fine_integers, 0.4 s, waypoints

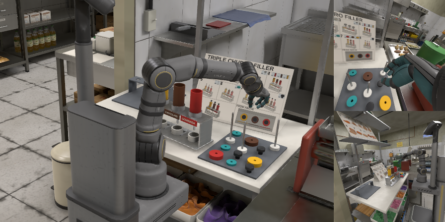R 468 -178 233, 24 37 -90, 82 -58 -2, 16, tips 12 25 104, 20 54 105, 5 54 105. Base. Camera -981 -808 890, 74 53 -41, 59 -81 3
46772,-17815,23274,-25386,-13092,-5775,1582,1247,2526,10445,2034,5358,10502,532,5378,10545,0,0,0

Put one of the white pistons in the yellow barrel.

53552,-6144,17147,-27475,-15052,43,1560,1255,2504,10449,2038,5371,10504,531,5323,10497,0,-20,0
